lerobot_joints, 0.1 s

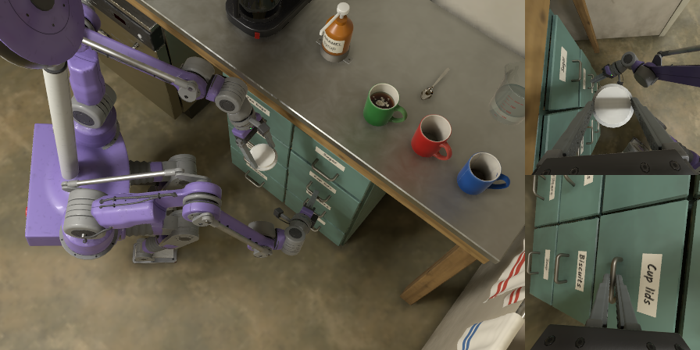R joints 6 58 137 67 64 5, 616 -58 58, 43 77 -47, 34 34 88, 10. L joints -24 -6 90 4 54 158, 436 -46 397, 31 -29 -91, -68 -74 0, 70. Torso joints 32. Camera 371 -714 1827, 4 39 -92, 100 -8 1
{"right_j1.pos": 6.2, "right_j2.pos": 58.3, "right_j3.pos": 137.1, "right_j4.pos": 67.1, "right_j5.pos": 63.7, "right_j6.pos": 5.1, "right_grip.pos": 12, "left_j1.pos": -23.8, "left_j2.pos": -5.7, "left_j3.pos": 90.1, "left_j4.pos": 3.8, "left_j5.pos": 53.6, "left_j6.pos": 157.9, "left_grip.pos": 87, "t1.pos": 31.7}

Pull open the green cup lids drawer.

{"right_j1.pos": 8.3, "right_j2.pos": 57.3, "right_j3.pos": 140.2, "right_j4.pos": 67.3, "right_j5.pos": 65.6, "right_j6.pos": 4.4, "right_grip.pos": 0, "left_j1.pos": -23.6, "left_j2.pos": -4.4, "left_j3.pos": 94.5, "left_j4.pos": 4.2, "left_j5.pos": 53.7, "left_j6.pos": 157.0, "left_grip.pos": 83, "t1.pos": 31.6}
